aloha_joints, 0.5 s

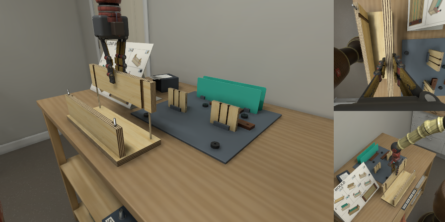R joints -16 12 30 94 3 43 101, 558 157 182, -1 3 -100, 100 5 0, 18. Torso joints 309. Base. Camera 284 -418 325, 59 70 -40, 76 -65 -1
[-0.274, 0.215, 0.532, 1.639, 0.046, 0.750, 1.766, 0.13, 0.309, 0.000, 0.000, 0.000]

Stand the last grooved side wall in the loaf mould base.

[-0.274, 0.228, 0.539, 1.635, 0.044, 0.733, 1.766, 0.00, 0.309, 0.000, 0.000, 0.000]
